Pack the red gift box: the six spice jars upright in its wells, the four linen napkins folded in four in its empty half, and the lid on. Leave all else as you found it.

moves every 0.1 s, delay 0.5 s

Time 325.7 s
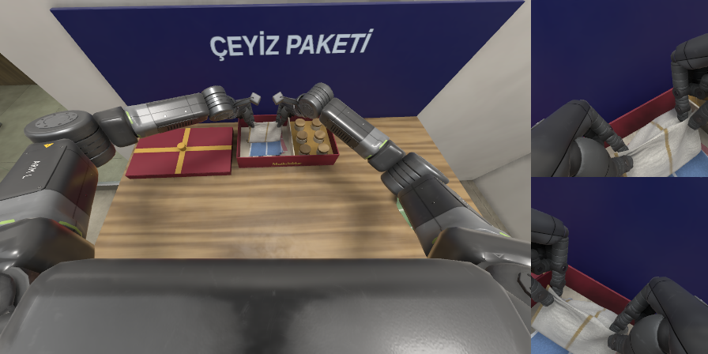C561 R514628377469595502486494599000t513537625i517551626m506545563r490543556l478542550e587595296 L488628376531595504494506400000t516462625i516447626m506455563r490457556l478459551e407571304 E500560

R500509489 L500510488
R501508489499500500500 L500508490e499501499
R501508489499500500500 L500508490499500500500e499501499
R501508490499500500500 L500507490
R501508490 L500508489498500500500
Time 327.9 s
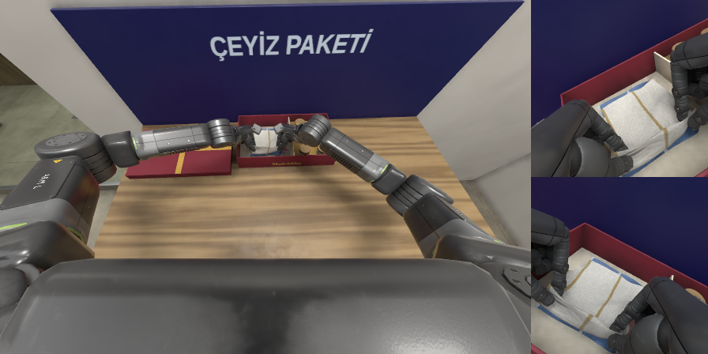C561 R514643361469595496485500599000t513537625i517551626m506545563r490543556l478542550e592603286 L489643360531595498493500400000t516462625i516447626m506455563r490457556l478459551e404579300 E500560

R499480508503500500500e500490509 L499479508503500500500e500488504
R500476511505500500500 L500476511505500500500
R500476512505500500500 L500475513505500500500
R500475513505500500500 L500475513505500501500
R499475513505500500500 L499475513506500501500
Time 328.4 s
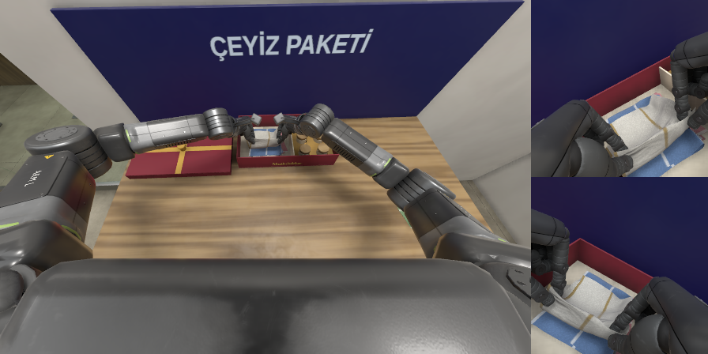C561 R514634364469595498485497599000t513537625i517551626m506545563r490543556l478542550e592600289 L489635363531595500493502400000t516462625i516447626m506455563r490457556l478459551e403575301 E500560

R499475514506500500500 L499475513506500500500
R499477514506500501500 L499477513506500500500
R500477515507500501500 L499477515506500500500
R500478516508500500500 L500478516507500500500e503491504
R500479518508500500500 L499480518508500500500
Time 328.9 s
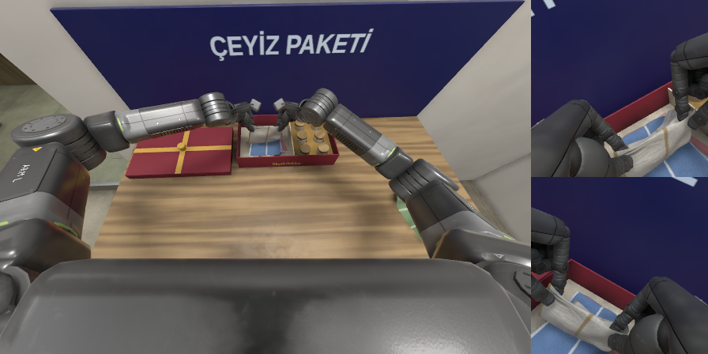C561 R514624370469595504485491598000t513537625i517551626m506545563r490543556l478542550e592595293 L489624369530595507493509401000t516462625i516447626m506455563r490457556l478459551e403570302 E500560

R499480518508500500500 L499480519509499501500
R499481518509500501500 L499481518509499501500
R500483519509500501500 L499483519509500500500
R500487519508500501500 L499487519508500500500
R500491518508500500500 L500491518508500500500
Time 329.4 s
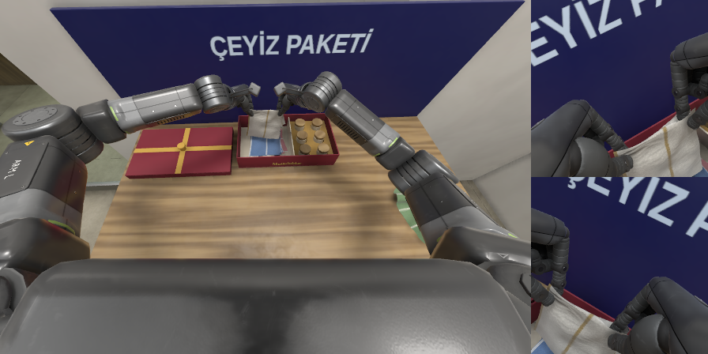C561 R514612378469594515485480597000t512537625i517551626m506545563r490543556l478542550e590592296 L488612377530594517493520402000t516462625i516447626m506455563r490457556l478459551e404566304 E500560

R500495517507500500500 L500495517507500500500
R500497517507500500500 L499498516507500500500
R500499516507500500500 L499499516506500500500e508503503
R499503514506500501500 L500502514506500500500e508504503
R500507512505500501500 L500505512506500500500
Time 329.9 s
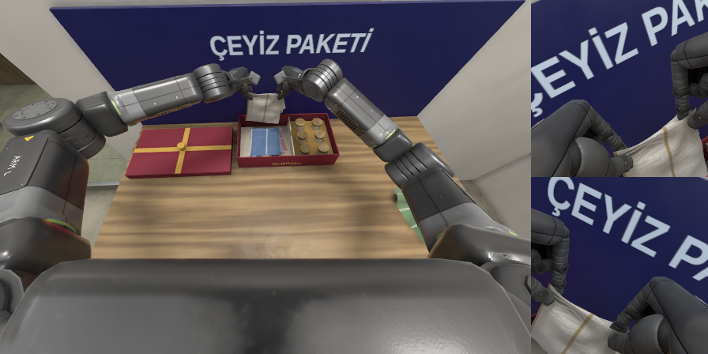C561 R513604389468591528485466593000t513537625i517551626m506545563r490543556l478542550e587589299 L488604388529591531494534406000t516462625i516447626m506455563r490457556l478459551e406565305 E500560

R500510507 L500511507
R500511503502500500500 L500512503
R500512500 L500512500
R500513498 L500512499
R500509498 L500509499
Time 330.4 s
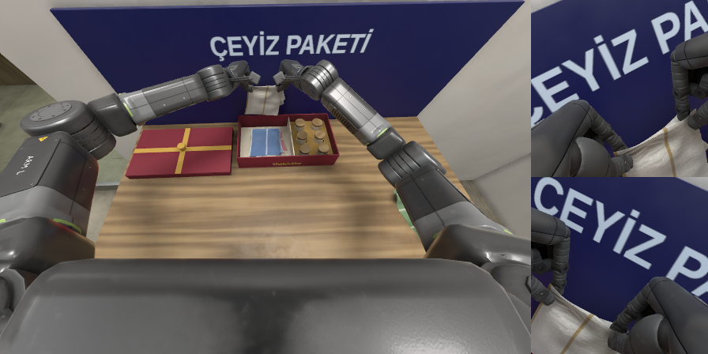C561 R513603398468587538485456588000t512537625i517551626m506545563r490543556l478542550e584590300 L488603397529587541494544410000t516462625i516447626m506455563r490457556l478459551e410567306 E500560

R501507499e500500500 L500507498
hold
R501501499 L500500499
hold
hold
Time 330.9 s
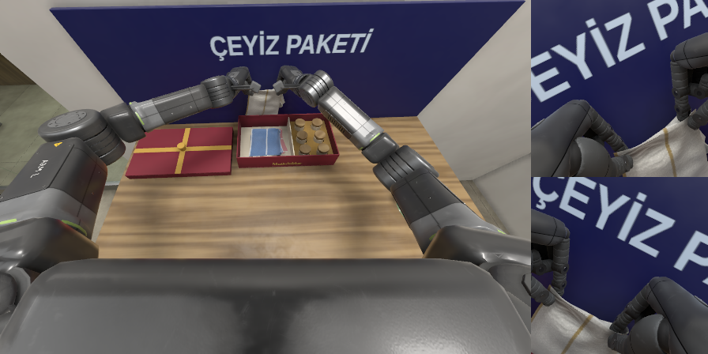C561 R513610400467585540485453587000t512537625i517551626m506545563r490543556l478542550e582593299 L488610399529585543494547412000t516462625i516447626m506455563r490457556l478459551e412572306 E500560

hold
hold
hold
R500501496 L500501496
R500503493499500500500 L500504493499500500500
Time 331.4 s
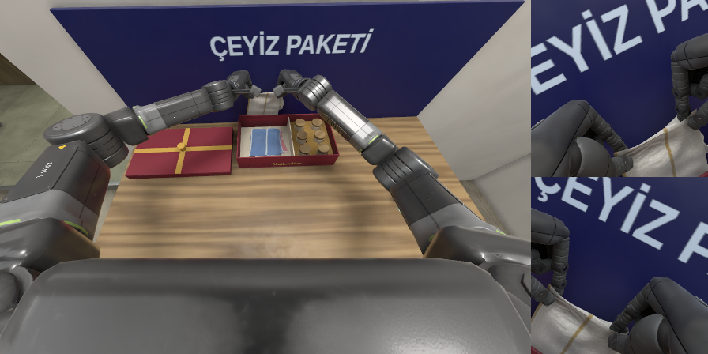C561 R513612400467585540485453587000t512537625i517551626m506545563r490543556l478542550e582593299 L488612399529585543494547412000t516462625i516447626m506455563r490457556l478459551e412573306 E500560

R501507489 L500508489
R501509487498500500500 L500510487498500500500
R500512486 L500512485
R500512486498500500500 L500511485498500500500
R501512485498500500500 L500512485498500500500
R501512485497500499500 L501512485497500500500e497502498
R501512485496500499500 L501512485496500500500
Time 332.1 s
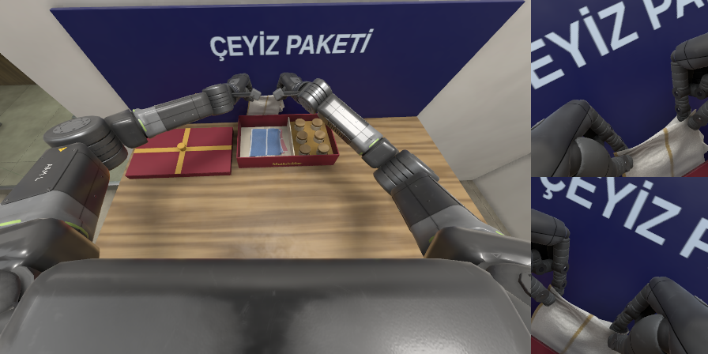C561 R513614398467586540485454588000t512537625i517551626m506545563r490543556l478542550e583595298 L488614397529586542493546411000t516462625i516447626m506455563r490457556l478459551e411574305 E500560

R501512485496500500500 L500512486496500500500
R500512485496500500500 L500513486496500500500
R501512485496500500500 L500513485496500500500
R501512485496500500500 L501512484496500500500
R501512485496500500500 L501511484496501500500
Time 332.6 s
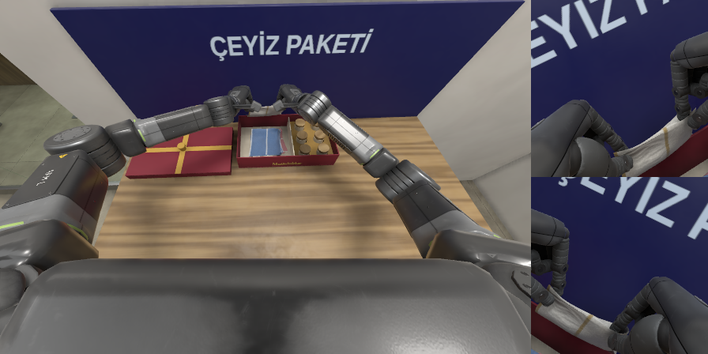C561 R513621391468588536485458590000t512537625i517551626m506545563r490543556l478542550e585599294 L488621389529588539494542409000t516462625i516447626m506455563r490457556l478459551e409578303 E500560

R501511485495500499500 L501511485495501500500
R501510486495500499500 L500510486495500500500
R501509486495500500500 L500509486495500500500
R500509485494500500500e505500497 L500509485494500500500
R501508485494500500500e505499498 L500508486494500500500
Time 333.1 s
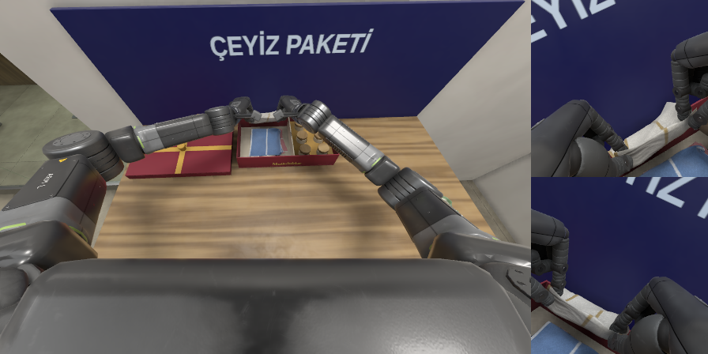C561 R513627383468590530486464592000t512537625i517551626m506545563r490543556l478542550e587602290 L488627382529590532494536407000t516462625i516447626m506455563r490457556l478459551e407580301 E500560

R501508486494500499500e505499498 L501508485494500499500
R501509485495500500500 L501508485495500499500
R501508486495500500500 L501508486495500500500
R501507487495500500500 L500507487495500500500e499497500
R501506488495500499500 L500507488494500500500
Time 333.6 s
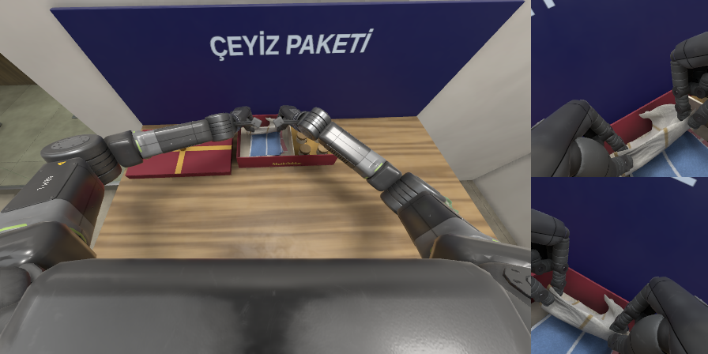C561 R514633376468592521486473595000t513537625i517551626m506545563r490543556l478542550e589603288 L488633375530593524493527404000t516462625i516447626m506455563r490457556l478459551e405581300 E500560

R500507489494500499500 L500506489495500500500
R500507489494500500500 L500507490495500500500
R501507490495500500500 L500507490495500500500
R501507489495500500500 L500506489495500500500
R501506489495500500500 L501506489495500500500
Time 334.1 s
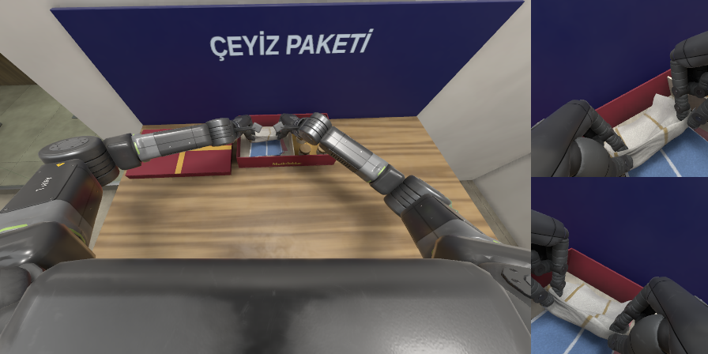C561 R514638369469594512486483597000t513537625i517551626m506545563r490543556l478542550e591604286 L489638368530594514494517402000t516462625i516447626m506455563r490457556l478459551e404581299 E500560

R501506490495500500500 L501506490495500500500
R500505492496499500500 L501505492496500499500
R500503494497499500500 L500503493497500500500
R500501496
hold
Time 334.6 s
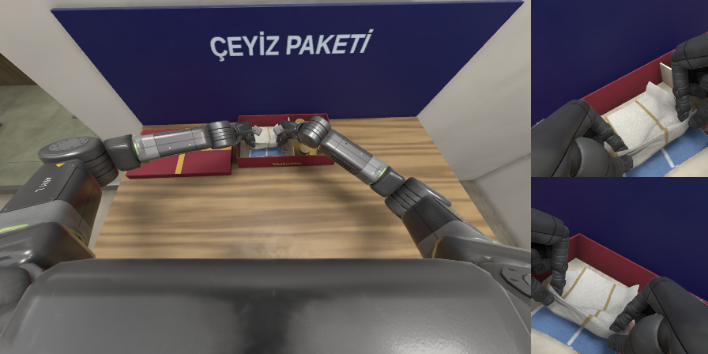C561 R514642364469595504486491599000t513537625i517551626m506545563r490543556l478542550e592604285 L489642363530595507494509401000t516462625i516447626m506455563r490457556l478459551e404581299 E500560

L500499499
hold
hold
R500499499499500499500 L500500499499500499500
R500500499498500499500 L500501499497500499500
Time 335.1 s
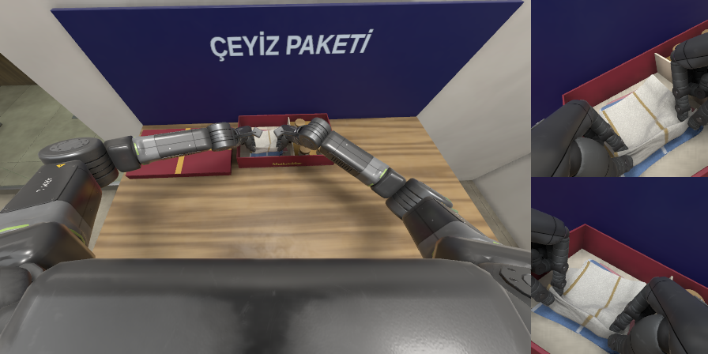C561 R514644361469595498485497599000t513537625i517551626m506545563r490543556l478542550e592605285 L489644360530595502494504400000t516462625i516447626m506455563r490457556l478459551e404582298 E500560

R500501499496500500500 L500501499496500500500
R500502499495500500500 L500501499495500500500
R500502499495500500500 L500501499495500500500
R500501499496500500500 L500501500496500500500
Lt501481492i504521491
L500500499t501487495i503515494
R500499499 Lt500489496i502513495
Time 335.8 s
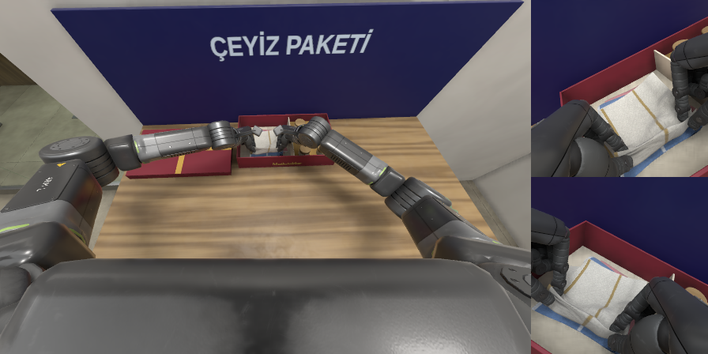C561 R514645361469595495485501599000t513537625i517551626m506545563r490543556l478542550e592604285 L489645360531595498494499400000t516462625i516447626m506455563r490457556l478459551e404581299 E500560

hold
hold
Rt503512496i502488495l500500501 Lt500489497i502512496
Rt503506498i501495498m500499503r500500503 Lt500495498i501506498m500500502r500502502l500501501
Rt503497499i499507500m500500506r500499504l501498505 Lt499503499i499495499m500501506r500501504l501502505
Rt502492499i498513500m500498508r500499506l501498505 Lt499508500i498488500m500503509r500502509l501502508
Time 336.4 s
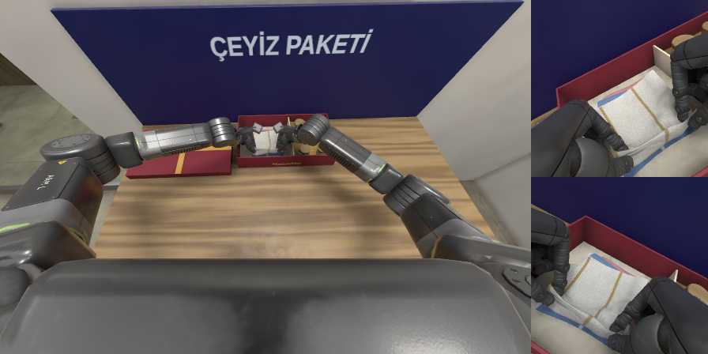C561 R514646360470595491485505599000t513537625i517551626m506545563r490543556l478542550e591604287 L489646360531595493494495400000t516462625i516447626m506455563r490457556l478459551e405580300 E500560

Rt502491500m500499506r500499504l501498507 Lt499509500i498488499m500501506
Ri499508500m500500502 Lt500506500i499492500l500500505
Rt500498500m500500502r500500502l500499503 Li500498500m500500502r500500502l500500503
Rm500500502 Lm500500502
Ri499500500m500500502r500500502 Lm500500502
Ri500499500m500500502r500500502 Lm500500502
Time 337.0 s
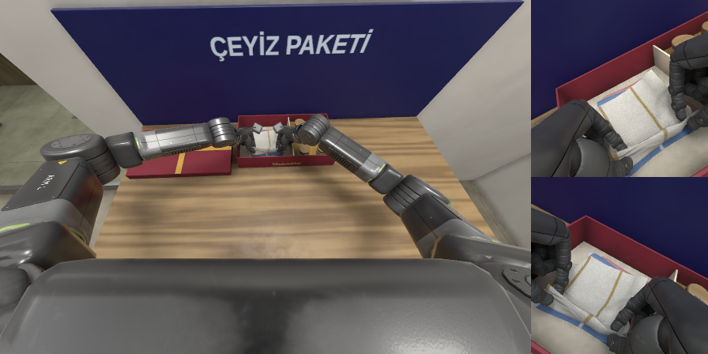C561 R514646360470595491485505599000t515535624i516557625m506544569r490542560l479540555e591604287 L489646359531595493494495400001t515465624i516443625m506456568r490459561l479461555e405581300 E500560

hold
Rr500499501 Ll500500499
R500498499 L500498499
R500496499r500499501 L500496499
R500494499 L500493498
R500491499 L500490498
R500489498 L500488498e497492502
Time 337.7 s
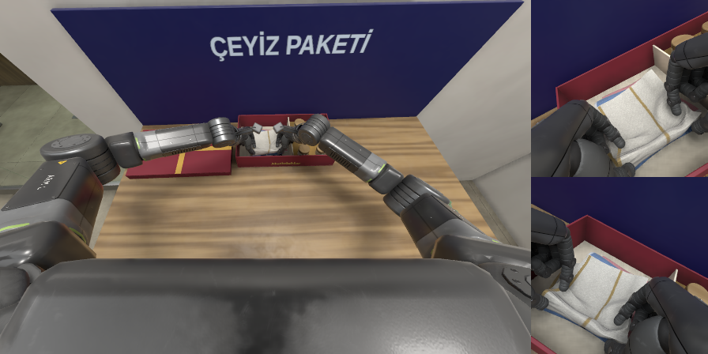C561 R514646360470595491485505599009t515530624i515564626m506543574r490541565l478539559e591604287 L489646359531595493494495400010t515471624i515435626m507457574r490459566l479461561e405581300 E500560

R501487498 L500487498
R501486497 L500486498
R500482497 L500480496
R499478495 L500474495
R500473495 L498471494
R502473493500499499500 L496473492500502500500
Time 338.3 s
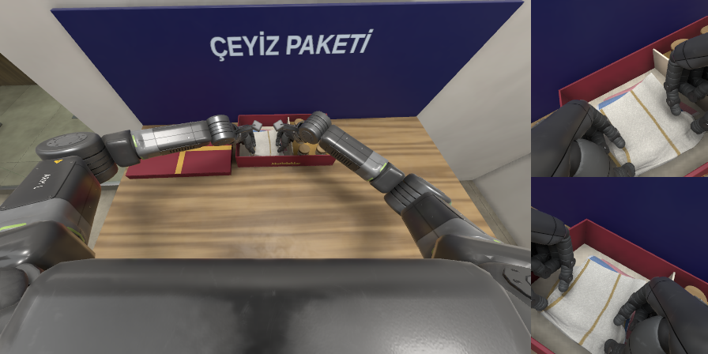C561 R514643360470595491485505599009t515530624i515564625m506543574r490540566l478539559e591603287 L489642359531595493494495400010t515471624i515435626m507457574r490459566l479461560e404579300 E500560

R507476491501496497500e511487504 L492477491502507503500e488482497
R511480489503491495500 L488482490503512505500
R515482488504488494500 L485484489504515507500
R516484487504487494500 L484486488503515507500
R517485487504487493500 L484486487503515507500
